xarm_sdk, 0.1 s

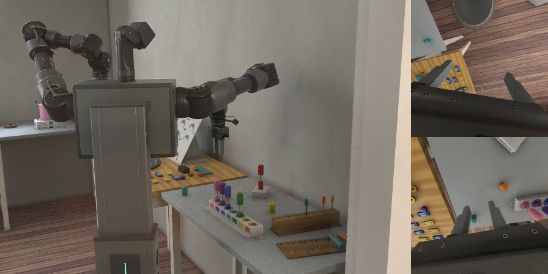R 419 -343 202, 0 0 -100, -87 -50 0, 38. L 332 158 422, 0 0 -100, 0 100 0, 110. Base. Camera -1697 -301 734, 98 1 -21, 0 -100 -2
right.set_servo_cartesian([418.9, -342.6, 201.7, -179.9, 0.0, -60.1])
right.set_gripper_position(292)
left.set_servo_cartesian([331.5, 157.8, 421.5, 180.0, 0.0, -180.0])
left.set_gripper_position(850)
base.move(0.0, 0.0, 0.0)

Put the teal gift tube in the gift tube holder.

right.set_servo_cartesian([419.0, -342.7, 201.6, -180.0, -0.1, -60.1])
left.set_servo_cartesian([331.8, 158.2, 421.3, 180.0, 0.0, -180.0])
base.move(0.0, 0.0, -7.2)
